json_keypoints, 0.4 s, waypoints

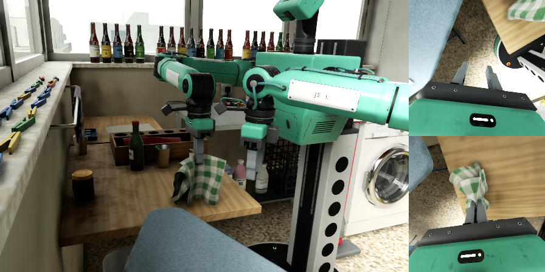R 496 130 130, 1 8 -100, -5 -100 -8, 3. L 438 337 165, 1 -1 -100, -74 -67 0, 43. Camera 828 925 450, -38 -88 -28, -92 39 3
{"right": {"points": [494.6, 120.6, 249.2, 496.3, 141.4, 130.4, 495.2, 118.4, 128.6]}, "left": {"points": [437.2, 337.5, 285.2, 414.7, 315.8, 165.1, 461.7, 357.9, 165.3]}}

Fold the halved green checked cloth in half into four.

{"right": {"points": [492.4, 72.2, 211.8, 494.8, 102.4, 95.2, 493.5, 79.3, 91.5]}, "left": {"points": [437.5, 337.6, 285.1, 414.8, 315.9, 165.0, 461.9, 358.0, 165.1]}}
